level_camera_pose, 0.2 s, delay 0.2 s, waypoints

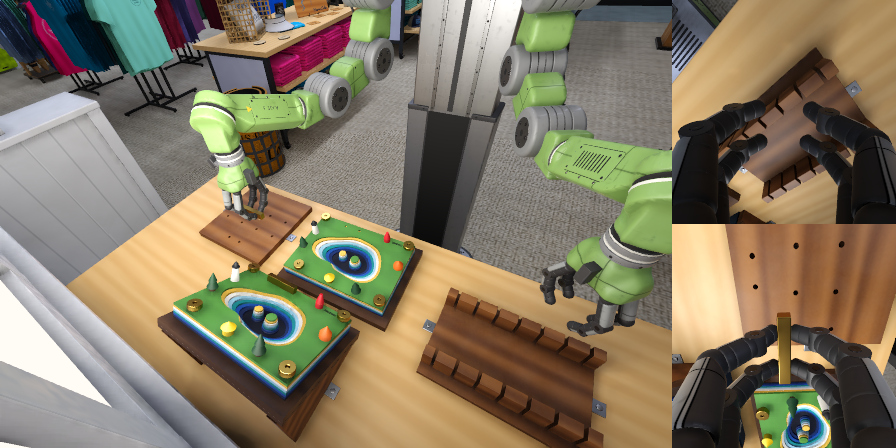R -265 498 560, -1 100 -1, 54 1 84, 6, tips 19 -10 146, 18 11 146, -18 11 145, -18 -11 145. L 346 491 250, 0 100 0, 26 1 -97, 34, tips 18 25 147, 18 -25 147, -18 -24 146, -18 24 146. Base. Camera 622, -7 71 70, 100 10 0
R434624390499600499554501584006t500500500i500500500m500500500r500500500 L587623313500600500526501403034t500500500i500500500m500500500r500500500 B500500500

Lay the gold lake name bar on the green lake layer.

R472624389500600500554500584000t500519490i500472484m500474486r500525486 L587623313500600501525501403033i500501500
